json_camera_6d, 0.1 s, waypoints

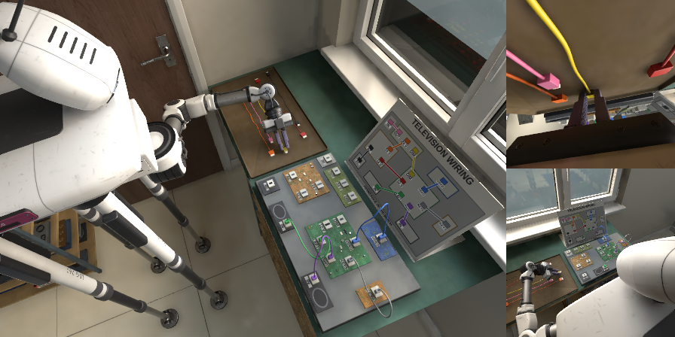R 124 -89 1222, 30 93 21, 94 -33 9, 14. Base. Camera 1006, -11 -54 -83
{"arm": {"position": [0.124, -0.089, 1.222], "rotation": [-0.156, -0.173, 0.972, 0.940, -0.329, 0.093], "gripper": 0.014}, "base": [0.000, 0.000, 0.000]}

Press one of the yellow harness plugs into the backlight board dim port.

{"arm": {"position": [0.123, -0.092, 1.217], "rotation": [-0.162, -0.171, 0.972, 0.937, -0.336, 0.097], "gripper": 0.000}, "base": [0.000, 0.000, 0.000]}
